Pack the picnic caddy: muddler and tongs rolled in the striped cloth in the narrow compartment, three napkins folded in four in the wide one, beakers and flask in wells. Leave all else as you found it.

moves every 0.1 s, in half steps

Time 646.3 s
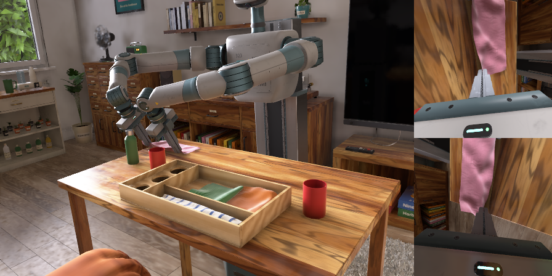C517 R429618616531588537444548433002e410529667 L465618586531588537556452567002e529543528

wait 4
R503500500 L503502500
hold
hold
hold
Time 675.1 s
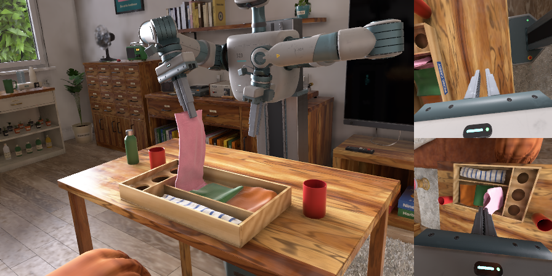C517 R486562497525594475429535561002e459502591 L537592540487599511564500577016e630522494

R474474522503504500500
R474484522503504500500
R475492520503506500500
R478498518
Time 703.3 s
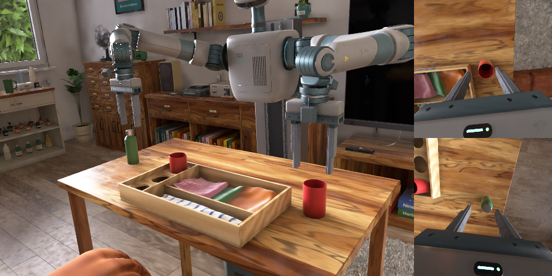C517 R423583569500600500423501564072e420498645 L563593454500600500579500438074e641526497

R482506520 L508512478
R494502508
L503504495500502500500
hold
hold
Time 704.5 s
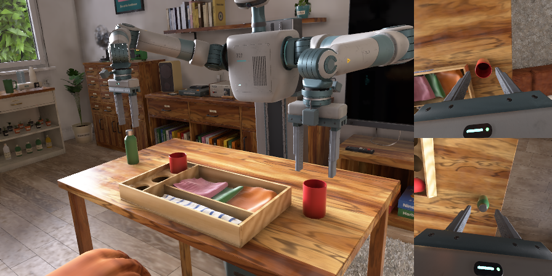C517 R421584571500600500424500564072e419498648 L563594452500600500577500436074e640526496

hold
hold
hold
R502504499500500500492 L500504500
R502508499 L502508499
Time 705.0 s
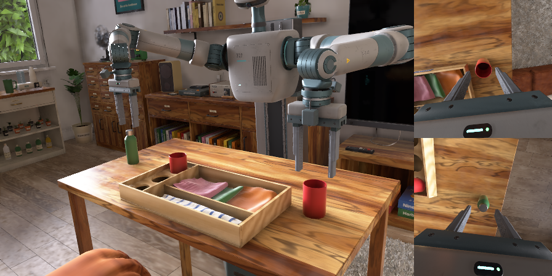C517 R421584570500600500424500564063e419498648 L563594452500600500577499436074e640526496

R502518499 L500514497
R502528499 L501522494
R503540497 L501528494
R502548496 L501534494
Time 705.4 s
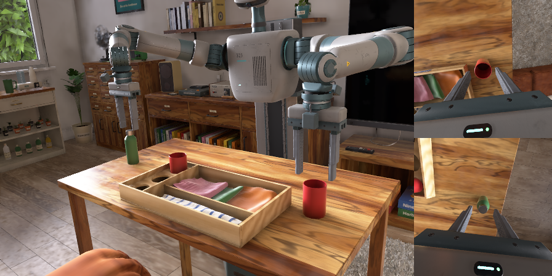C517 R421588570500600500424500564064e418500647 L564596452500600500577499436074e640527496

R503554497 L501538494
R503558497 L499542496
R503558500 L500544497
R503556497 L500542497
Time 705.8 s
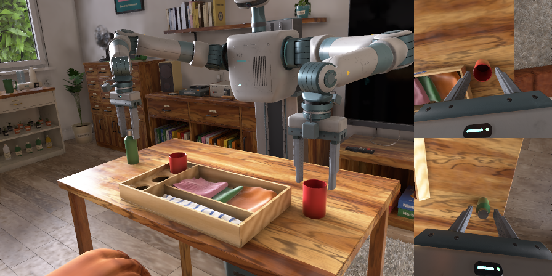C517 R421597570500600500424500564064e417505646 L564602451500600500577499436074e639530496

R502550499 L502540499
R504542499 L499532498
R504530499 L500524500
R504518499 L499516498
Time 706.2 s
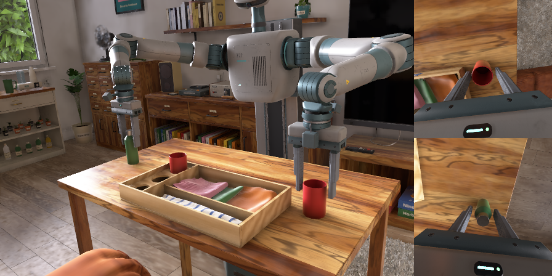C517 R421604570500600500424500564064e417509645 L564607451500600500577500436074e639532496

R504510499
hold
hold
L500504500
hold
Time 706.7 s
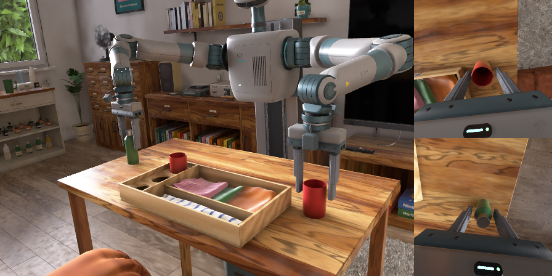C517 R421605570500600500424500564064e417509645 L564608451500600500577500436074e638532496

hold
R502500499500500500496 L500504500500500500496
hold
R502500499500500500496
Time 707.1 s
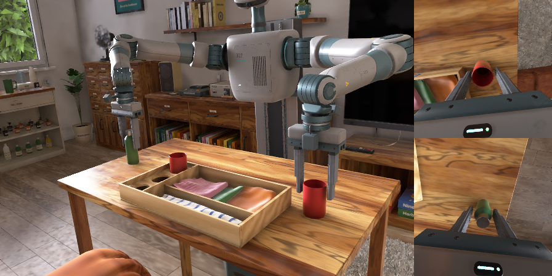C517 R421605570500600500424500564056e417509645 L564608452501600499577499436070e639532496

L500502497501500502496
R504500499500500500496
L500504497501500502496
R504502499500500500496
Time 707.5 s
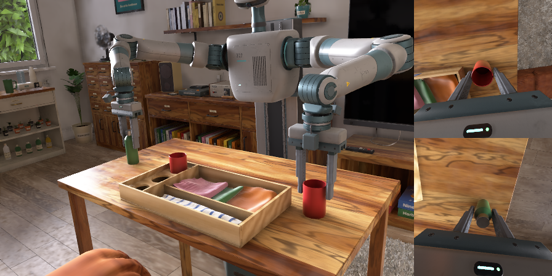C517 R421605570500600500424500564048e417509645 L564608451500600500577500436062e639532496

L500504500500500500496
R504502499500500500496
L500502500500500500496
R504500499500500500496
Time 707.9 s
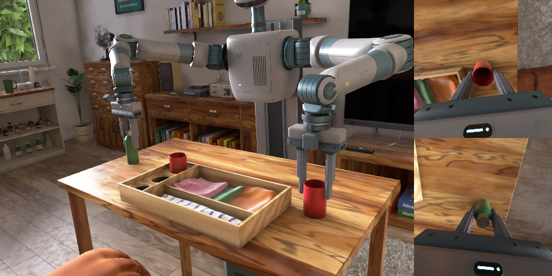C517 R421605570500600500424500564045e417509645 L564608451500600499577499436057e639532496

L499504498501500502496
hold
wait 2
R503498497 L500500500
R503494497e488508539 L502494499
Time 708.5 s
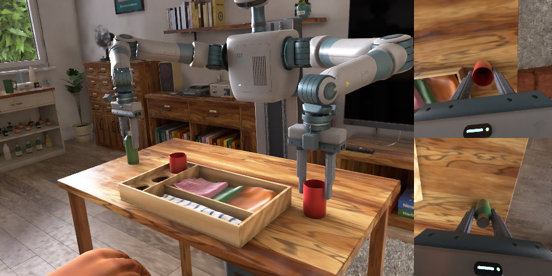C517 R421605570500600500424500564045e417509645 L563608451500600499577500436057e639533496

R503482497e489500540 L502480499e472468492
R503470497 L500464500
R504458499 L498450501
R503450497 L494440505
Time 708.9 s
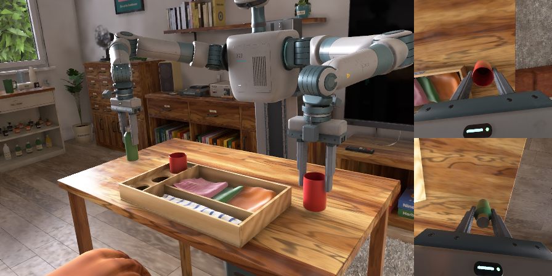C517 R421601570500600499424500564045e417507646 L563602452500600499577500436057e639530496

R501446494 L487438513
R498446491 L478438523
R496448485 L467442535
R494452484 L458446543
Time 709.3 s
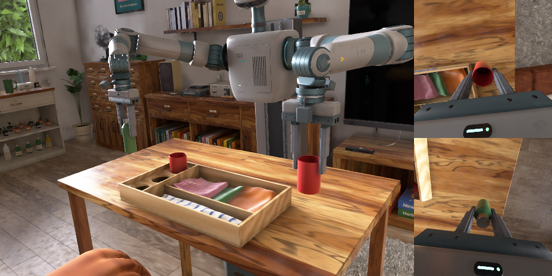C517 R420592569500600500424501565045e418503646 L560591456500600499577500436057e639526496

R495458481 L450456552
R495466481 L443468557e432458486
R495476478 L436480563
R498484478 L429488568
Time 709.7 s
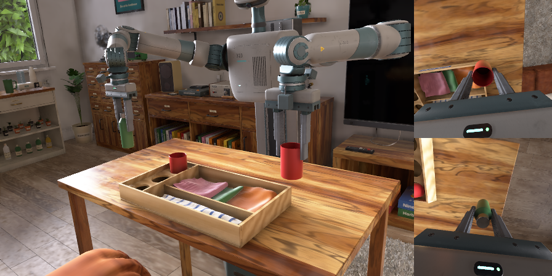C517 R419587566500600500424500565045e419501644 L550586465500600499577499436057e636523495

R498490478 L426494571
R499494477 L424498571
R498494478 L425500572
R498494478 L425502572e389470488
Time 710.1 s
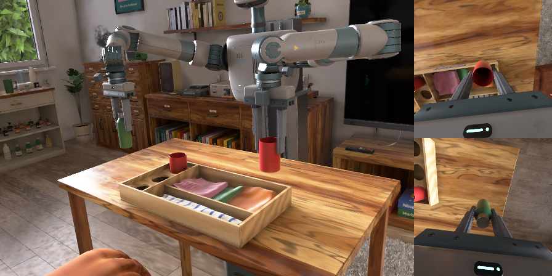C517 R418586562500600500424500564045e420501641 L538585477500600499577499436057e628522494

R499494480 L425500572
R499494480 L425500572
R501494479 L426500571
R501494479 L428500570
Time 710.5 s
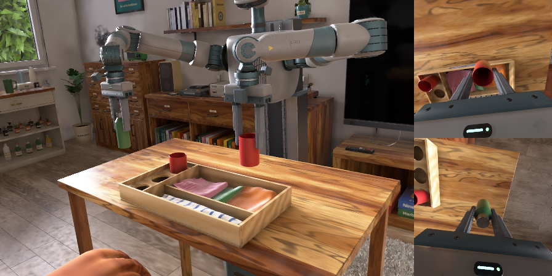C517 R417585559500600500424501564045e422501638 L525585489500600499577500436057e619520493

R500496482 L436500563
R500496484 L444500554e383476503
R501496489 L462500539e393474505
L476500525
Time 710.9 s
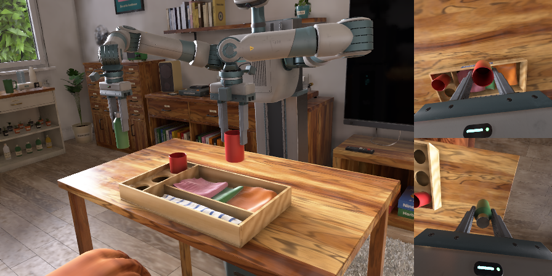C517 R417584557500600500424500564045e422501636 L516584498500600499577499436057e609519493

R503498495 L490502510
hold
hold
hold
hold
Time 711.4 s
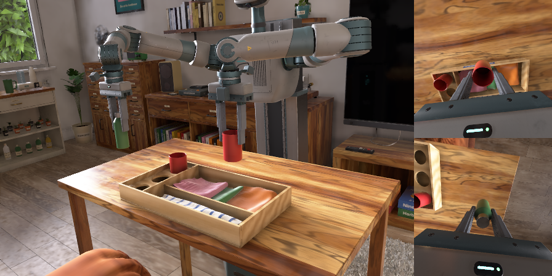C517 R417584556500600500424500564045e423501635 L515584499500600500577500436057e608518493

B506500500
B517500500
B529500501
B538500501
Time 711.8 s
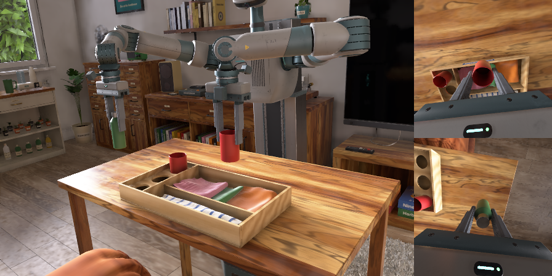C517 R413584552500600499424501564045e419501630 L512584495499600499577500436057e604518488

R499506496503500500500 B544500501
B547500501
B545500501
B539500500
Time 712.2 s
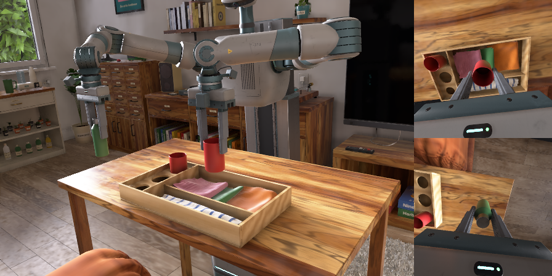C517 R401585537500600500423500564045e407501615 L499585479500600500577500436057e593518474

R506496501 B530500500
B519500500
hold
hold
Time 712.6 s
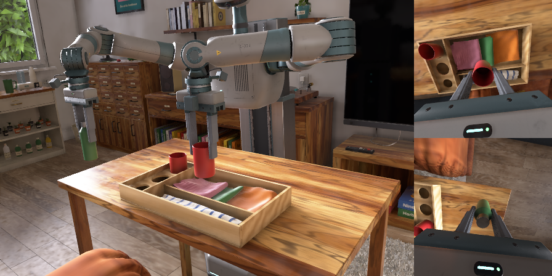C517 R395585530500600501423500564045e401501609 L494585472500600500577500436057e587518467

hold
hold
hold
hold
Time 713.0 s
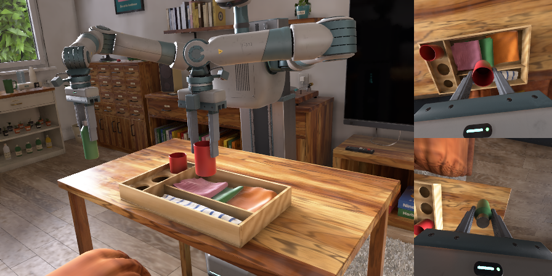C517 R396584530500600500423500564045e402501609 L494584473500600500577500436057e587518467

hold
hold
hold
hold
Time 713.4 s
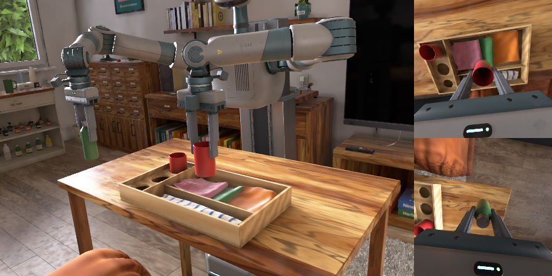C517 R396584530500600500423500564045e402501608 L494584473500600500577500436057e587518467

hold
R504498502 L499500506
R504498502 L492500512
L475502526
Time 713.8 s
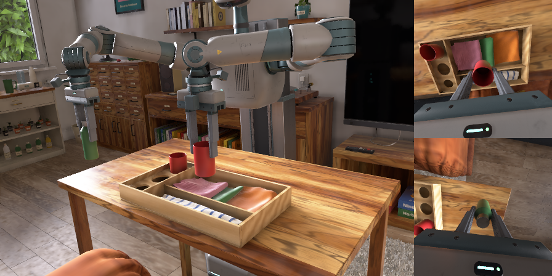C517 R396584530500600500423500564045e401501609 L494584474500600500577500436057e587518467

L456504538
L440506549
L432506556
L429508561e355480525
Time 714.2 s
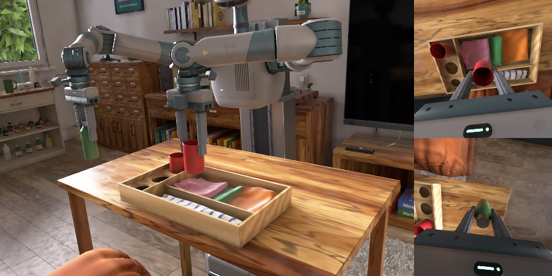C517 R396584531500600500423500564045e401501609 L485585481500600500577500436057e577518468

L429508561e356480530
L429508561e353482535
L430508560e354484539
L435510556501502502500
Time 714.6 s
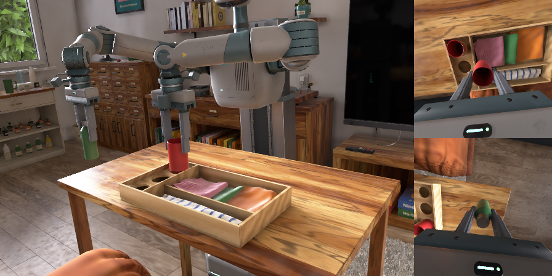C517 R396584531500600500423500564045e401501609 L473586491500600500577500436057e564517470

L441512551
L447516546
L453520541
L460524533
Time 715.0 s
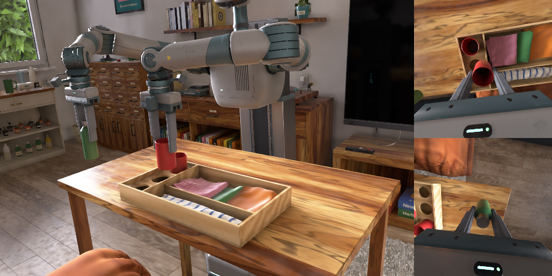C517 R396584531500600500423500564045e401501609 L463588499500600500577500436057e553518473

L469528525
L480532516
L489534509
L497534505
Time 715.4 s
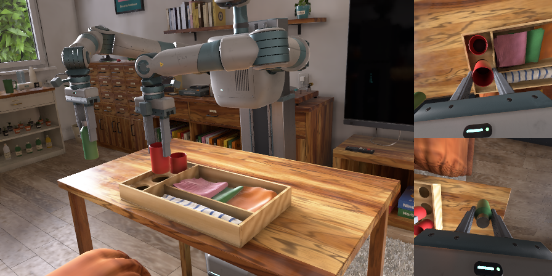C517 R396584531500600500423500564045e402501609 L458593503500600500577500436057e548521475

L501532502
L503524500
L503516497
hold
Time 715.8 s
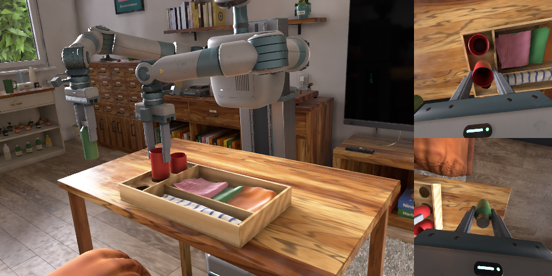C517 R396584531500600500423500564045e402501609 L458597504500600500577500436057e547523475

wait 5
L504500499
hold
hold
hold
L503502497
L503504497
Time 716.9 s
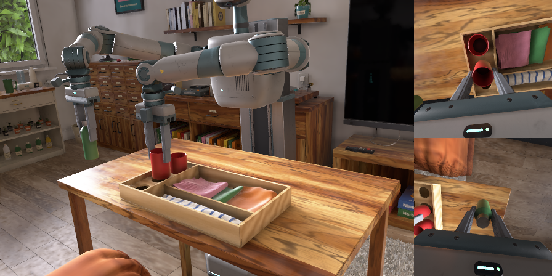C517 R396584531500600500423500564045e401501609 L458597503500600500577500436057e548524475

L503508497e434490530
L503512497
L502514496
L502514496
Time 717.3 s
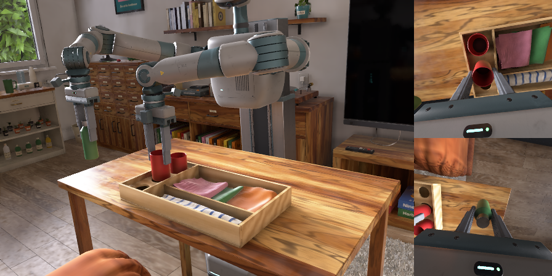C517 R396584531500600500423500564045e401501609 L458599503500600500577500436057e547523475

L503516497
L502516499
L503516500
L503514500
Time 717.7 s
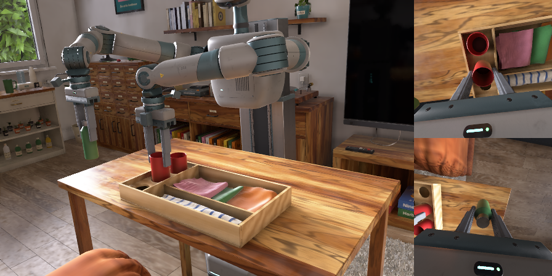C517 R396584531500600500423500564045e402501609 L458600503500600500576500436057e547524475

L504516499
L506516501
hold
hold
hold
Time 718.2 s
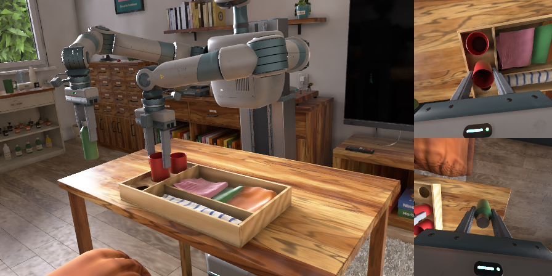C517 R396584531500600500423500564045e402501609 L458601503499600500576500435056e547525475

L504506502
L504504502
L504498502
L504492502
L506488501
L504490499
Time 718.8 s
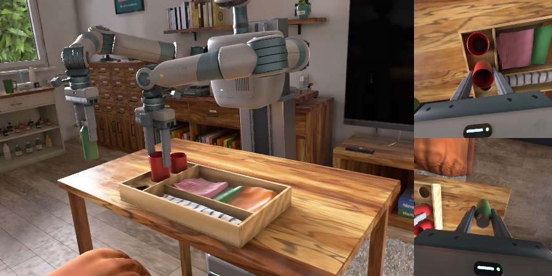C517 R396584531500600500423500564045e402501609 L458600503500600500577500436056e547525475

hold
hold
L503500497500500500506
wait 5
L502504499
hold
